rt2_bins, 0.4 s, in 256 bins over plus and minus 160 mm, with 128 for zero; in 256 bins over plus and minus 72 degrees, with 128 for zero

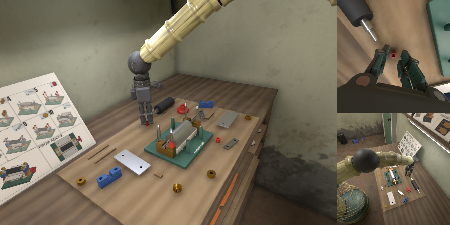R 917 -310 45, 0 0 -100, -57 83 -1, 32. Base. Camera 519 302 464, 38 -79 -48, -91 -40 -5

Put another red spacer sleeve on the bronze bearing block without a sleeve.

0 128 127 116 128 128 128 183 128 128 128
